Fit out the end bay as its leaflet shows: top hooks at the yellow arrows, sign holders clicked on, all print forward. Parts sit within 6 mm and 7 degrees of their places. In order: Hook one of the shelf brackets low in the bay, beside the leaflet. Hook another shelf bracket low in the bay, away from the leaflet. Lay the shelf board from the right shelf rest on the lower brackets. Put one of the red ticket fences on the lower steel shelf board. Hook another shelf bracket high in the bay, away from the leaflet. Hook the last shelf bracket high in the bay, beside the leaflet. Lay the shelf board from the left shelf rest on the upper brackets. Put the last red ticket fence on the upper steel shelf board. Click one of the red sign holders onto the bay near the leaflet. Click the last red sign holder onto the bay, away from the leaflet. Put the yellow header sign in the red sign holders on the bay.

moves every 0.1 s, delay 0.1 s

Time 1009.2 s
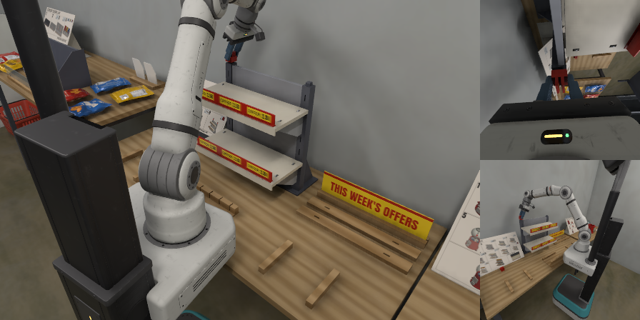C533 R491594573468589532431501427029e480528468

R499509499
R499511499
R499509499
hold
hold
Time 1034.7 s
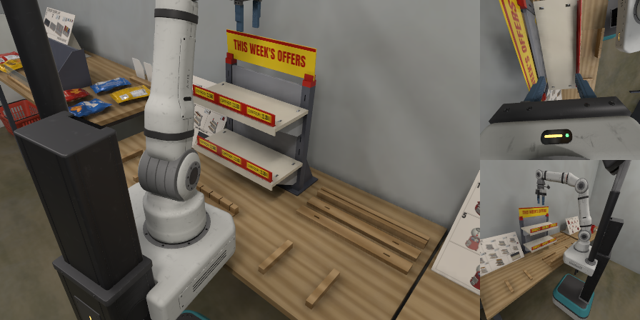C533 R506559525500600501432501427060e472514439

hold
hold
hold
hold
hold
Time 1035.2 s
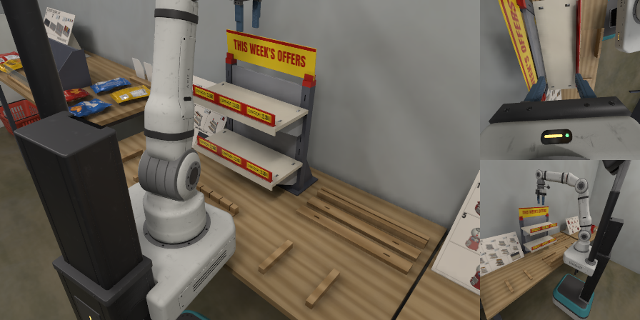C533 R506559525500600501432501427060e472514440

hold
hold
hold
hold
hold
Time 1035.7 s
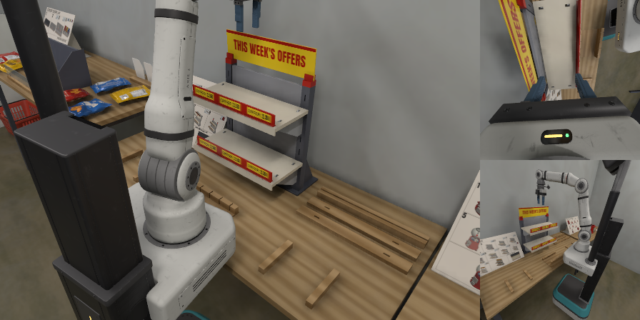C533 R506559525500600501432501427060e472514440

done
